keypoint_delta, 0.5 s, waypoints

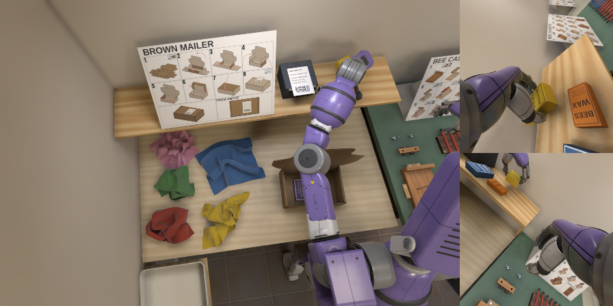R 721 866 402, 6 99 9, -26 -7 96, 44, tips 15 17 124, 21 76 125, 4 76 126, -13 76 122. L 444 873 622, -5 90 43, -84 20 -51, 50, tips 13 -13 124, 21 -77 125, 4 -79 126, -13 -75 121. Base. Camera 1216, -1 95 32, 100 1 0

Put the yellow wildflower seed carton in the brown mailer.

R499500499502500497499500505t500501500i500500500m500500500 L519485298515500505492506487t500478496i499512498m500507499r500503499 B500500500
